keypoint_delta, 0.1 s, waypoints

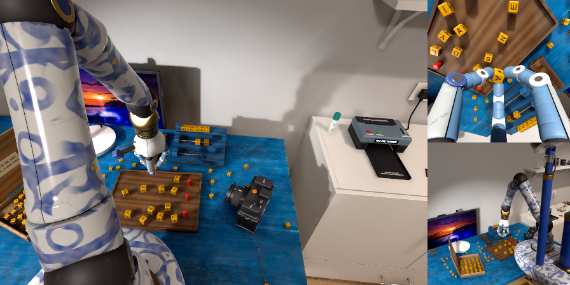R -166 609 545, -2 100 8, -11 -8 99, 18, tips 0 -16 146, 15 9 147, -15 8 147. Base. Camera 731, 2 68 73, 100 -3 0

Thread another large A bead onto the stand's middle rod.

R568498561500499514505501485t500503499i495497498m505498498 B501500500
